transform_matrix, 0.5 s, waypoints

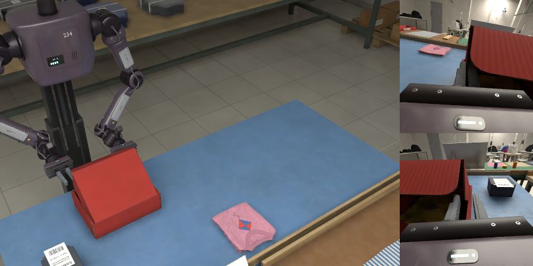R 367 -144 147, 99 9 -9, 10 -99 6, 25. L 406 132 141, 100 6 2, 5 -100 8, 3. Base. Camera 1748 -429 1350, -67 45 -60, 56 83 -1
right matrix: 0.079 0.096 0.992 0.367 0.067 -0.994 0.091 -0.144 0.995 0.059 -0.085 0.147; gripper: 0.025
left matrix: -0.021 0.055 0.998 0.406 0.076 -0.996 0.056 0.132 0.997 0.077 0.016 0.141; gripper: 0.003
base: 0.000 0.000 0.000

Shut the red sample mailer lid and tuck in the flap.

right matrix: 0.204 0.311 0.928 0.361 0.239 -0.935 0.261 -0.182 0.949 0.168 -0.265 0.171; gripper: 0.033
left matrix: -0.018 0.058 0.998 0.407 0.080 -0.995 0.059 0.132 0.997 0.081 0.013 0.141; gripper: 0.004
